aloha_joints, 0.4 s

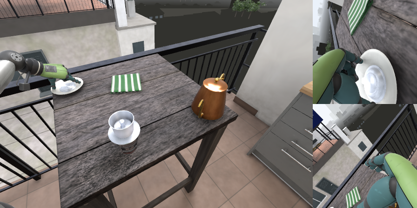R joints 82 41 -18 121 77 -88 111, 438 -116 458, 19 94 -30, 98 -21 -5, 96, tips 15 -12 123, 21 106 124, 4 106 125, -13 107 122, -28 104 102. L joints 30 72 -12 67 97 -66 -81, 551 639 29, 35 27 -90, -64 77 -2, 70, tips 17 11 122, 15 -104 124, 6 -44 74, -10 -40 66, -21 -39 60. Camera 128 26 457, 69 23 -69, 32 -95 0
[0.529, 1.253, -0.208, 1.173, 1.685, -1.154, -1.405, 0.73, 0.017, 0.011, 0.122, 0.015, -0.104, 0.124, 0.006, -0.044, 0.074, -0.010, -0.040, 0.066, -0.021, -0.039, 0.060, 1.437, 0.712, -0.312, 2.120, 1.344, -1.544, 1.936, 1.00, 0.015, -0.012, 0.123, 0.021, 0.106, 0.124, 0.004, 0.106, 0.125, -0.013, 0.107, 0.122, -0.028, 0.104, 0.102]

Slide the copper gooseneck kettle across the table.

[0.593, 1.281, -0.205, 1.212, 1.667, -1.202, -1.328, 0.72, 0.016, 0.011, 0.124, 0.015, -0.105, 0.124, 0.006, -0.044, 0.074, -0.010, -0.040, 0.066, -0.021, -0.039, 0.060, 1.437, 0.713, -0.311, 2.121, 1.345, -1.545, 1.937, 1.00, 0.015, -0.012, 0.123, 0.021, 0.106, 0.124, 0.004, 0.106, 0.125, -0.013, 0.107, 0.122, -0.028, 0.104, 0.102]
